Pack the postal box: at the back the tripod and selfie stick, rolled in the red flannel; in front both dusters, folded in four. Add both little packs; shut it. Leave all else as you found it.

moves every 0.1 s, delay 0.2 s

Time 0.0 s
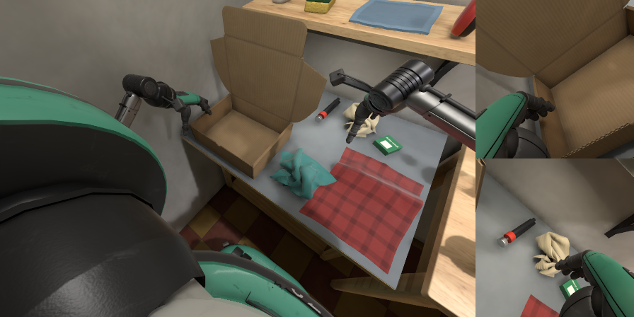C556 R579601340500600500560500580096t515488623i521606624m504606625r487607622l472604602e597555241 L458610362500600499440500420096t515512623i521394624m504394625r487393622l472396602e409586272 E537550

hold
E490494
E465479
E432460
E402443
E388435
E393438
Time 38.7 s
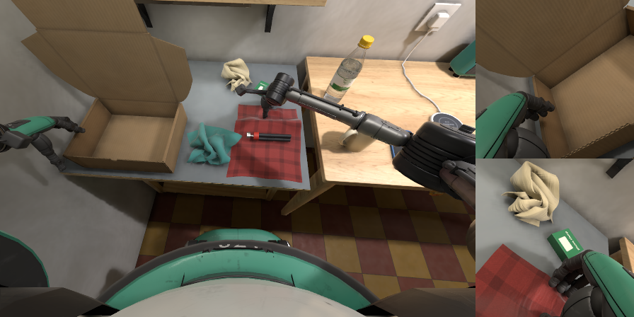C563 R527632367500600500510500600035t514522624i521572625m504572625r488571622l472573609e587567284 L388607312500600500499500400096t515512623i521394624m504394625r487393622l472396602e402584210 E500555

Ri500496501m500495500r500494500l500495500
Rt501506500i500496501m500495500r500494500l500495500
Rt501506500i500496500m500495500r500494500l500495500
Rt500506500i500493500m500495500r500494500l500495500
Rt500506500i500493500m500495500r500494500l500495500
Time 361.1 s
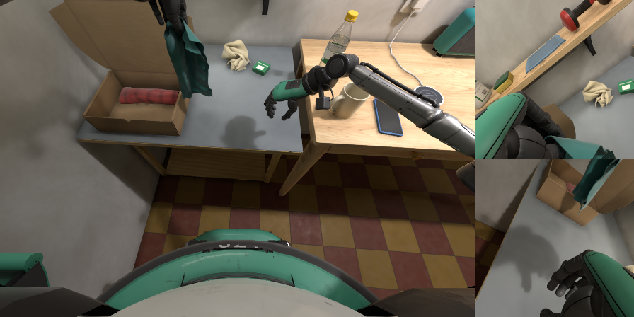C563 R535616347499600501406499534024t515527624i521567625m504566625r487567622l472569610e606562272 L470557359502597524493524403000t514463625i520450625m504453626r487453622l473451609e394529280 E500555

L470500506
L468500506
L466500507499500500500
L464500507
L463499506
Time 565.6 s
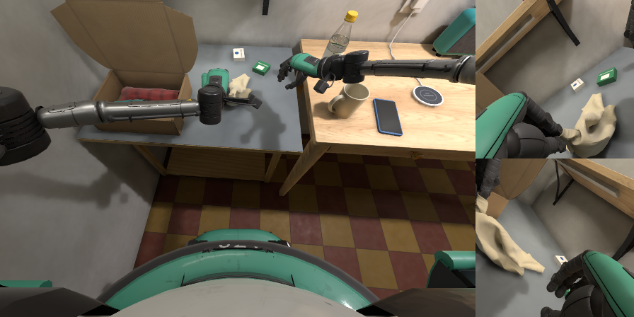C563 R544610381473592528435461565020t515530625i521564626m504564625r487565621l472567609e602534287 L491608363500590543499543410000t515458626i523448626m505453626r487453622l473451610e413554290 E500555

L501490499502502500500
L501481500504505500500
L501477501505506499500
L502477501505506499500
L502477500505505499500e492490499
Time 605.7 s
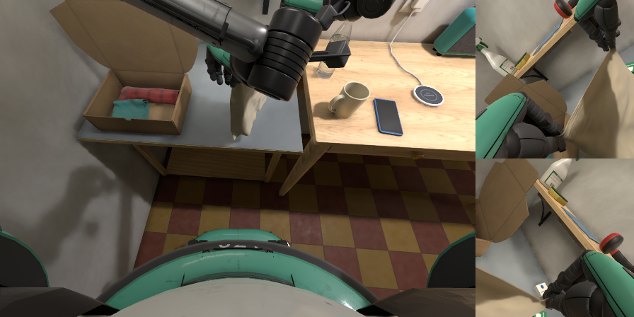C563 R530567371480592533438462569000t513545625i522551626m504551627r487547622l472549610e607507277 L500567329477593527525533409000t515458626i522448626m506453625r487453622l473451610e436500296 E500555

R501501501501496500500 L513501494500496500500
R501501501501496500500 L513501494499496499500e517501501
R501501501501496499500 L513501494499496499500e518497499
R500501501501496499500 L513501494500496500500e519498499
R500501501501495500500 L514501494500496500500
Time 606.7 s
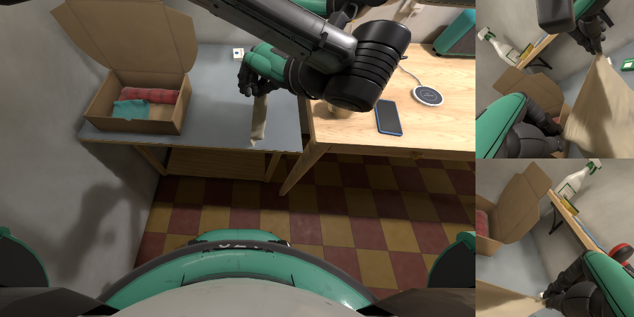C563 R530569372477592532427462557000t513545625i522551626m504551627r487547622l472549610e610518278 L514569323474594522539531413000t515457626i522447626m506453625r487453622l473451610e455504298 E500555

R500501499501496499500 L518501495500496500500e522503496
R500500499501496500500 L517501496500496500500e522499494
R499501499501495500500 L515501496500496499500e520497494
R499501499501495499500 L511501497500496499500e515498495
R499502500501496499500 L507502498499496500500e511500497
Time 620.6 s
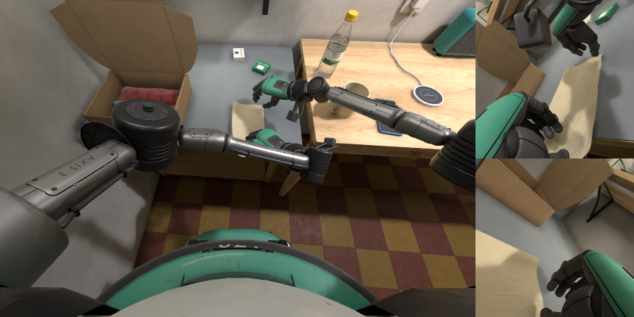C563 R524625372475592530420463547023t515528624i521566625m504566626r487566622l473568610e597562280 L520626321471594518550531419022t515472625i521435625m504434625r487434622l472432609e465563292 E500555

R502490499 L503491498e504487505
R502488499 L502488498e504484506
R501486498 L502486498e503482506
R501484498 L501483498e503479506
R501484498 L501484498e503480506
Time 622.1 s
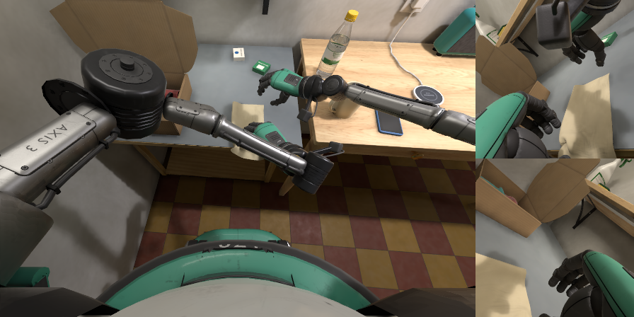C563 R528613364470589535425455549043t515518625i521576625m504576626r488575622l473578610e608555275 L517615319476591532537540416042t515482625i521424625m504424625r487425622l473423609e463548298 E500555

R503499480503505506500i500510500r500514500l500508497 L486500497509513501500r500486500
R502499480503504507500 L486500497509513501500l500497499
R501500480503504507500 L487499497508513500500e483495502
R501501480504504506500 L487500497508513500500e480500501
R500500480504504506500 L487501497509513501500e480503500
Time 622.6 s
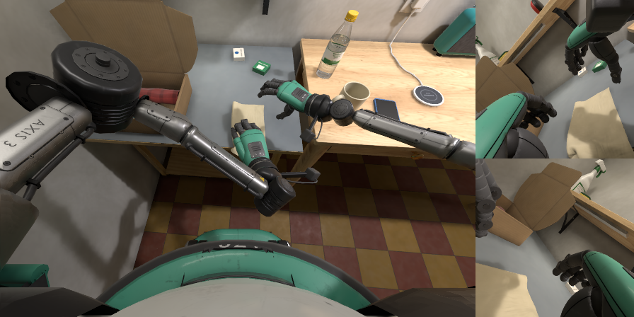C563 R529613354463582543436444552079t515500625i521594625m504594626r488594622l473594607e615558263 L510614318485584552515554417079t515500625i521406625m504406625r487406622l473406607e453547300 E500555

R499501480503504506500 L488502498509513501500e481504499
R498500480504504507500 L489501498509512499500e480504498
R498502480506504506500 L489502498509512497500e479505497
R500506479506505506500 L489504497508512497500e479506496
R500507479507505506500 L489505498508511497500e480507495
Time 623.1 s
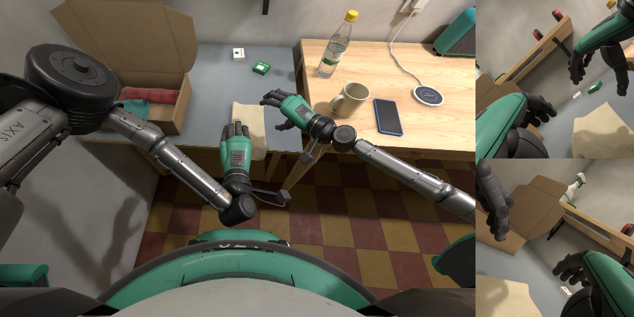C563 R528612344457574552447433552080t515499625i521594625m504594626r488595622l472595607e614572245 L504614318500574567497567426080t515500625i521406625m504406625r487405622l472404607e442548300 E500555

R500509479507505506500 L490507499509511497500e481508494
R499511479506505506500 L490508499509512496500e481509493
R497512479506505506500 L490510498508512496500e481509493
R496513479506505506500 L490511499508511497500e482510492
R496513479506504506500e452505470 L491511499508511497500e482511490
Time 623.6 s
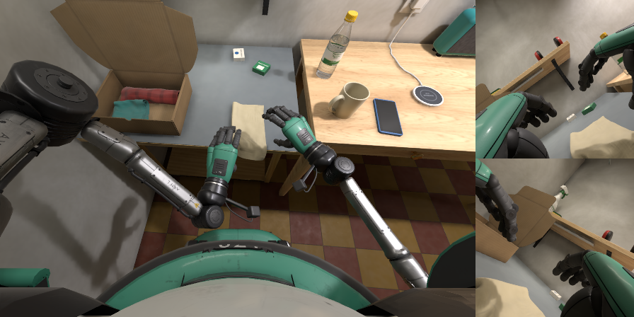C563 R528616333455562564460422548080t515499625i521594625m504594626r488595622l472595607e590593216 L499618317519563576486578439080t515500625i521406625m504406625r487405622l472404607e431552297 E500555

R496514479506504506500e461500476 L492512499508512497500e480513488
R495515479507505506500e462498480 L492514498508512497500e481515486
R495517479507505505500e462497484 L492514498509512497500e484515486
R494517479506504505500 L493514499509512497500e489514488
R494516480506504506500 L494514499507511497500e494512490
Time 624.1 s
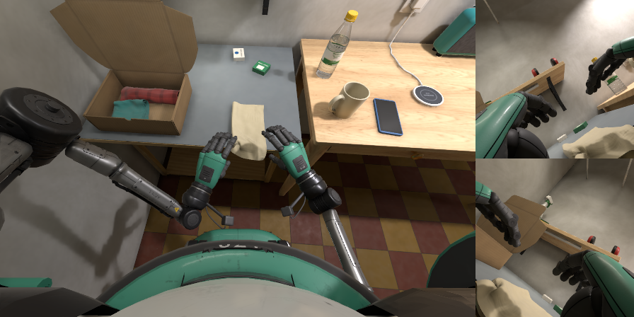C563 R526623322455548575473412540080t515499625i521594625m504594626r488595622l472595607e565596200 L496624317539549578480587455080t515500625i521406625m504406625r487405622l472404607e421558292 E500555

R497510488e487498496 L496509500504507498500e497508494
R499503496
hold
L501499500
R500501500
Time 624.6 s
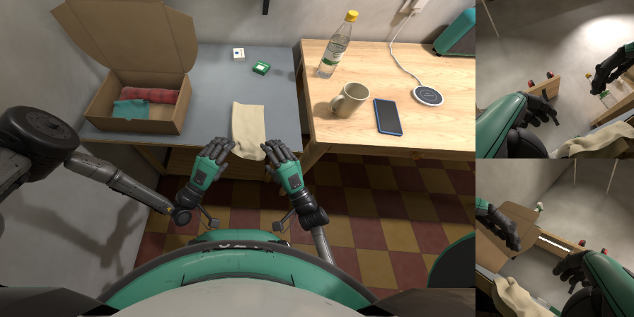C563 R525628316456540580480409535080t515499625i521594625m504594626r488595622l472595607e554594196 L494628316550541576478591466080t515500625i521406625m504406625r487405622l472404607e418563288 E500555

R498504500 L502502500
R497508500e502502503 L503505501e500506496
R496509501500501500500e504502504 L503506502e498508494
R496509501e503502504 L503506503500501500500e498507494
R496508501e502502504 L503505504e499506495
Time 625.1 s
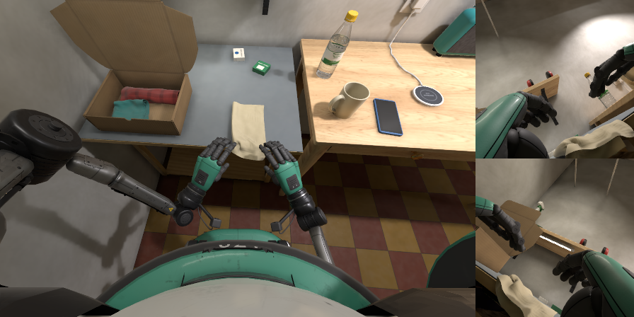C563 R524631316456541580480409536080t515499625i521594625m504594626r488595622l472595607e554595196 L495630316550541576478591466080t515500625i521406625m504406625r487405622l472404607e418564287 E500555

R497507501e503502504 L503504504e499506496
R496506502500501500500e503502504 L504504504e499506496
R496506503e502502504 L504503504e499505496
R496504504 L504503505e500504496
R495504504 L504503505e500504496
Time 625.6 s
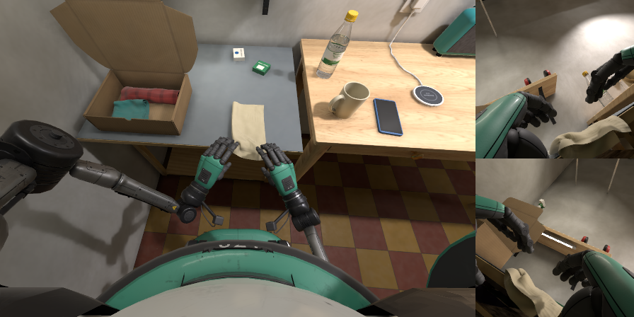C563 R522635316457541581481409536080t515499625i521594625m504594626r488595622l472595607e555596199 L497632319551541576478591466080t515500625i521406625m504406625r487405622l472404607e417568284 E500555

R495503506 L504502507e500504497
R495503508 L504502507e499504497
R495502509 L504501507e499504497
R495501509e503503508 L504501507e499503497
R495500509e505503508 L503500507e499503497
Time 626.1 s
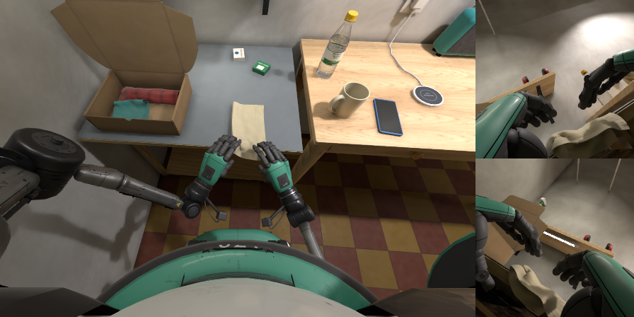C563 R519637320457541581481409536080t515499625i521594625m504594626r488595622l472595607e554597202 L499634322551541576478591466080t515500625i521406625m504406625r487405622l472404607e417570282 E500555

R495500508e505502507 L503499507e499502497
R495499508e504502507 L503499507e499502497
R496500508e503502507 L504499507e499502497
R496500508e503503508 L503499506e499503497
R495499508e503502507 L503498506e498502498
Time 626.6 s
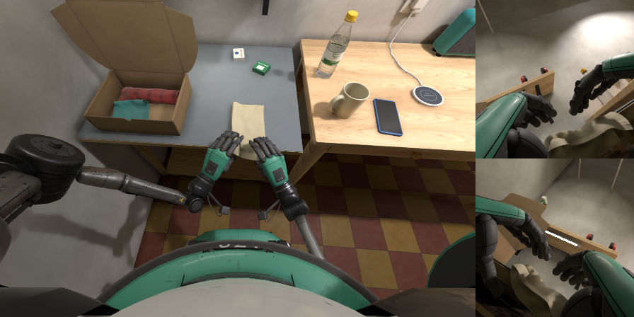C563 R516637325457541581481409536080t515499625i521594625m504594626r488595622l472595607e556599207 L501634326551541576478591466080t515500625i521406625m504406625r487405622l472404607e417572281 E500555

R497499505 L502498504e499501499
hold
hold
R500498503t500502500i500497500m500498500r500498500l500497501
R499497505t500508500i500492500m500492500r500493500l500492502
R499497504t500511500i500488500m500489500r500489500l500488502e493500500
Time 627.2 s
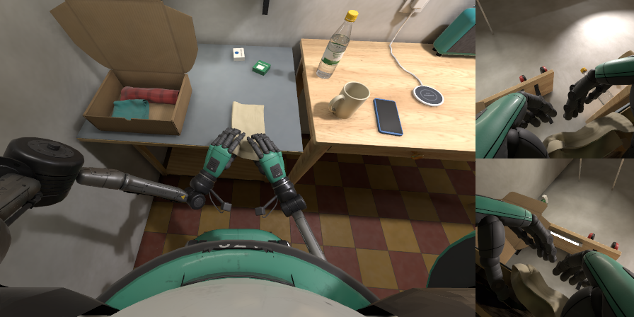C563 R515637327457541581481409536080t515499625i521594625m504594626r488595622l472595607e557600210 L502633328551541576478591466080t515500625i521406625m504406625r487405622l472404607e417573280 E500555

R500497500t500511500i500488500m500488500r500489500l500489500e492499497
R501496497t500511500i500488500m500488500r500489500
R501496497t500510500i500488500m500488500r500488500l499493499
R501497497t500510500i500488500m500487500r500488500l499491500
R501497497t500509500i500495500m500494500r500493500l500495500
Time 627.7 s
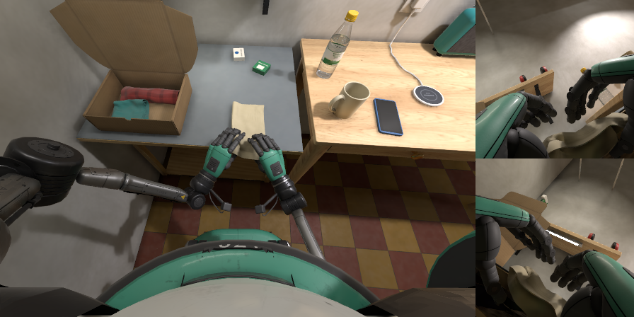C563 R515635328457541581481409536053t515512625i521580625m504580626r488582622l473579609e555599209 L502633328551541576478591466080t515500625i521406625m504406625r487405622l472404607e417573280 E500555

R501497496t500499500i500498500r500494499l500495500
R501497496t500507499i500495499m500497499r500492500l500493500
R501497496t500508498i500493499m500495499r500492500
R501497497t500510498i500493499l500495500
R501497497t500502500i500501500m499500500r500503500l501503500
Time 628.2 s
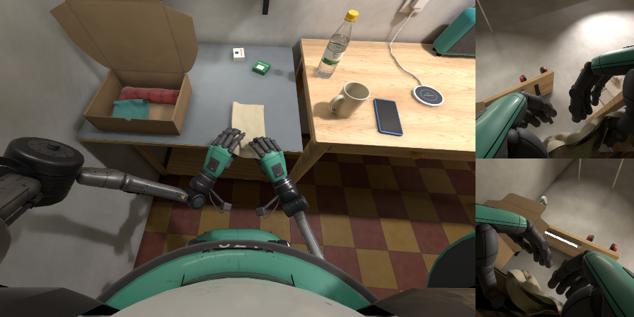C563 R515634326457541581481409536034t515520625i521569625m504570626r488568622l472570609e556599207 L502633328551541576478591466080t515500625i521406625m504406625r487405622l472404607e417573280 E500555

R501497497t500504500i500499500m500499500r499500500l501500500
R501497497t500498501i500504501m500502500r500504500l500504500
R501497498
R501496498
R501496498
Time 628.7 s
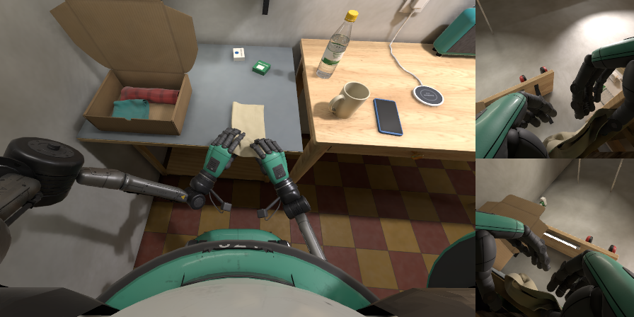C563 R516632325457541581481409536021t515529624i521564625m504566625r487565622l473567609e556598205 L502633328551541576478591466080t515500625i521406625m504406625r487405622l472404607e417573280 E500555

R500496499
R500496499
R500495499
R501495499
hold
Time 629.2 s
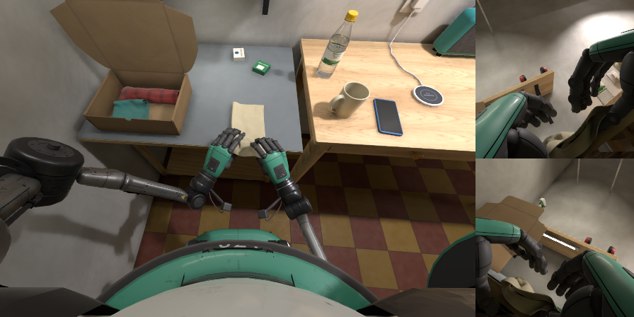C563 R516630324457541581481409536025t515527624i521567625m504567625r488568622l472569609e557598204 L502633328551541576478591466080t515500625i521406625m504406625r487405622l472404607e417573280 E500555

hold
hold
R499498501
R498497502
R498496503499501501500
R499497503
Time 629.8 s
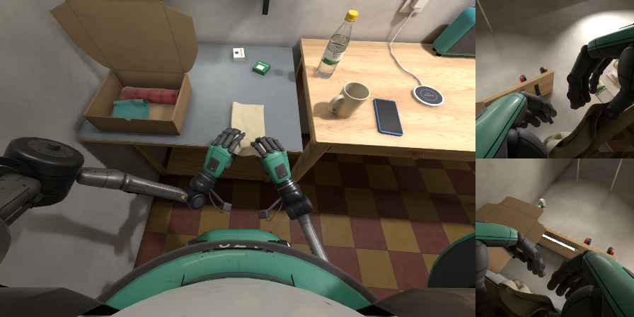C563 R516629324457541581481409536025t515527624i521567625m504567625r488568622l472569609e557597203 L502633328551541576478591466080t515500625i521406625m504406625r487405622l472404607e417573280 E500555

R499499503500500500500
R499500503
R499500503
R499500503
R499500502
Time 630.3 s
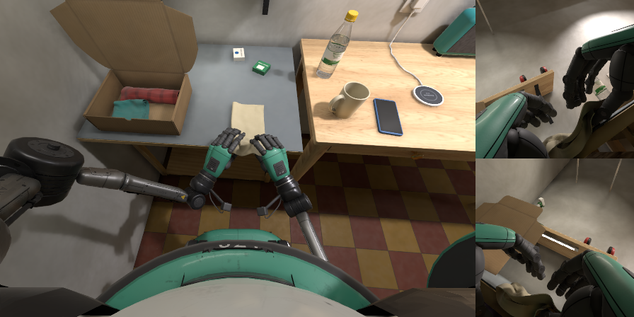C563 R516628326458541581482409537025t515527624i521567625m504567625r488568622l472569609e556598204 L502633328551541576478591466080t515500625i521406625m504406625r487405622l472404607e417573280 E500555

R499499501
hold
hold
hold
R501501500t500504500i500495500m500496500r500495500l500495500
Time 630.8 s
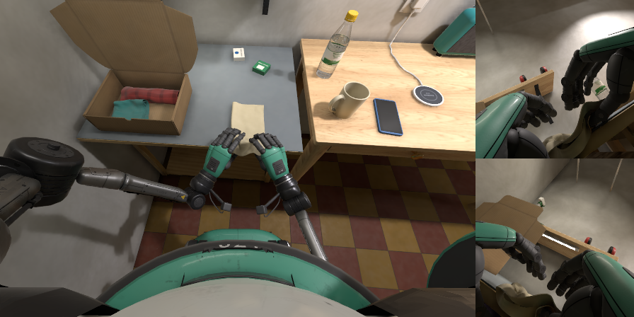C563 R515628326458541581482409537025t515527624i521567625m504567625r488568622l472569609e556598205 L502633328551541576478591466080t515500625i521406625m504406625r487405622l472404607e417573280 E500555

R501502499r500494500
R501503499t500504500i500494500m500496500r500494500l500494500
R501503499t500503500i500494500m500496500r500494500l500494500
R501502499t500503500i500494500m500496500r500494500l500494500
R501503499t500503500i500494499m500496500r500494500l501494500
R501503499t500503500i500494499m500496500r500494499l501494500
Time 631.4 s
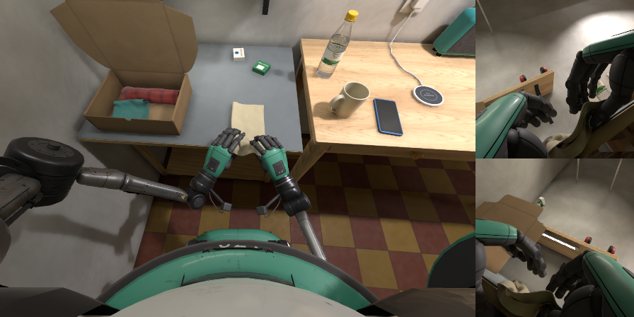C563 R516629326458541581482409537016t515531624i521561626m504563625r488561622l472563609e556598205 L502633328551541576478591466080t515500625i521406625m504406625r487405622l472404607e417573280 E500555

R500502499t500504500i500495500m500496500r500494499l500494500
R500502499501500500500m500496500r500494500l500494500
R501503498t499504500i500496500m500495500l500494500e504500501
Rt499504500i500495499m500495500r500496500e505500501
Rt500505500i500495499m500495500
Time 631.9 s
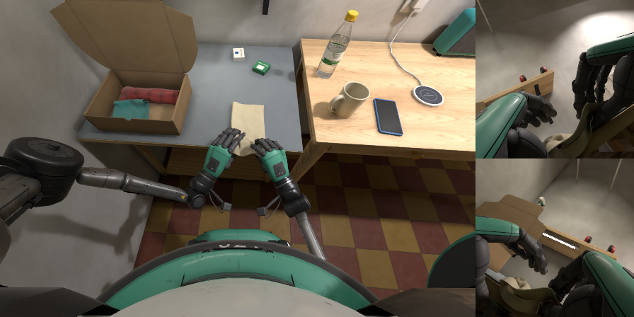C563 R516630326458541581482409536004t516536624i521553626m504556625r488551621l472553610e555598205 L502633328551541576478591466080t515500625i521406625m504406625r487405622l472404607e417573280 E500555

Rt500506500i500495499m500495500
Rt500503499m500494499r500499500
Rt500509497i499495498m500497498
Rt501521493i498489496m501494497
Rt503532487i498485493m501492495
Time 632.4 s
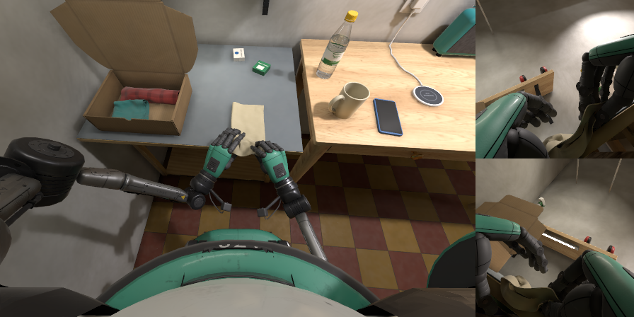C563 R516631325458540581482408536000t515536626i522551626m504552627r488547622l472549610e557598205 L502633328551541576478591466080t515500625i521406625m504406625r487405622l472404607e417573280 E500555

Rt503535485i498483492m501491495
hold
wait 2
Lt500499500i500503500m500503500r500502500l500502501
L500499502501501501500t500493500i500508500m500509500r500508500l500507502
L501498504t500490500i500512500m500512500r500511500l500511502e497501498
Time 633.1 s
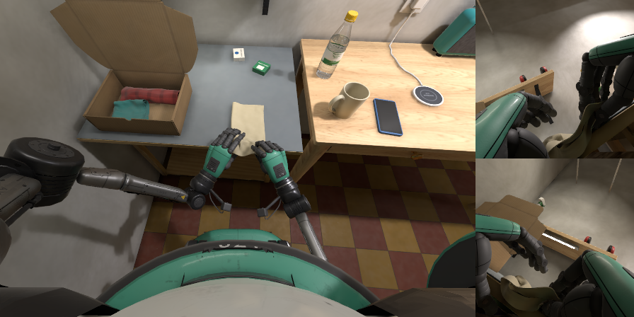C563 R516631325458540581482408536000t515537625i520551626m504552626r488547622l472549610e557598205 L502633328551541576478591466080t515500625i521406625m504406625r487406622l472405607e417573280 E500555

L501497503t500490500i500512500m500512500r500511500l500511501e495502495
L500497500t500502500i500512500m500512500r500512500l500512500e494502495
L499495500i500512500m500512500r500512500l500512500e496500497
R500500500 L499496500t499498500i500501500m500499500r500506500l500504500
L500496499t499491500i500499500m500497500
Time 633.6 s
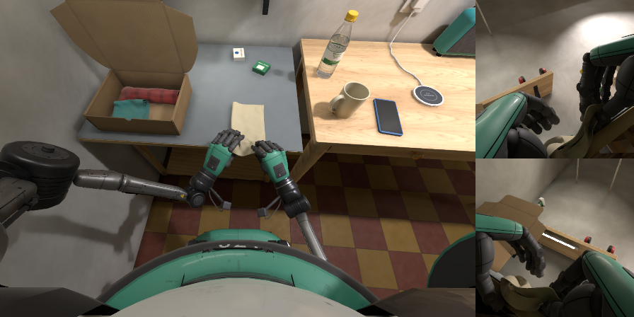C563 R516631325458540581482408536000t515537625i520551626m504552626r488547622l472549610e557598205 L503632329551541575477591467059t516496625i521422625m504423625r487421622l472421609e415573279 E500555

L499497499t499487500i500500499m500498500r500501500l500499500
L499497499t500489499l500501500
L499497499t500489499i500504499m500503499r500503500l500503500
L500500500t499487499i500504500m500503499r500503500l500503500
L500500500t499484499i500505500m500504499r500503500l500503500
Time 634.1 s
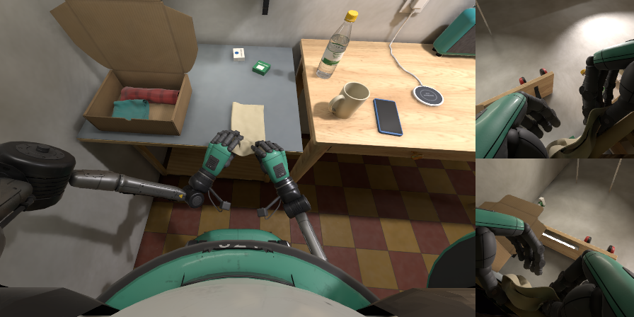C563 R516631325458540581482408536000t515537625i520551626m504552626r488547622l472549610e556598205 L502631328551541575476591467053t516492625i521426625m504424625r487426622l472424609e414573278 E500555

Lt500483499i500505500m500504500r500503500l500503500
Lt500482498i500505499m500504500r500503500l500503500
Lt500480498i500505499m500504500r500503500l500503500
Lt500478497i500505499m500504499r500503500l500503500
Lt500477497i500505500m500504500r500503500l500503500
